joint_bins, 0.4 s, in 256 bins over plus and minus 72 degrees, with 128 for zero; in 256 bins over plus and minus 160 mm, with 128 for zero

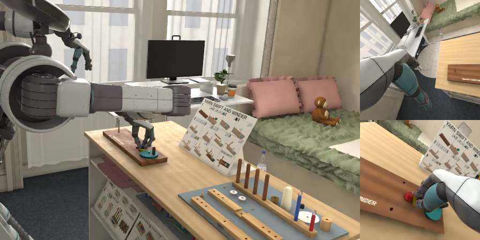R joints 107 7 -106 102 46 -86 110, 635 200 57, 0 0 -100, 99 -12 0, 5, tips 22 45 153, 34 69 154, 9 73 154. L joints 71 119 -40 130 80 -67 61, 453 576 382, 0 0 -100, -82 -57 0, 119, tips 21 14 152, 30 -130 154, 6 -130 154. Torso joints 486. Base. Camera -233 -1396 755, 54 79 -29, 84 -54 7

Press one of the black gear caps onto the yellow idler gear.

127 128 128 127 127 128 128 0 128 128 128 128 128 128 128 128 128 128 128 128 128 128 128 128 255 128 128 128 128 128 128 128 128 128 128 128 128 128
